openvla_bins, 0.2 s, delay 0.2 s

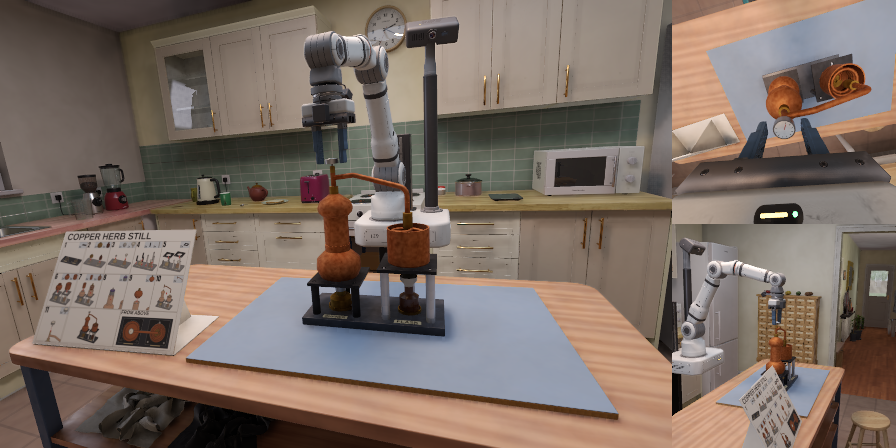R -10 -149 773, 7 98 20, 90 3 -44, 47. Base. Camera 402, -7 -98 -20

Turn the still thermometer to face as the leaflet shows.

128 128 128 128 128 128 66 128 128 128
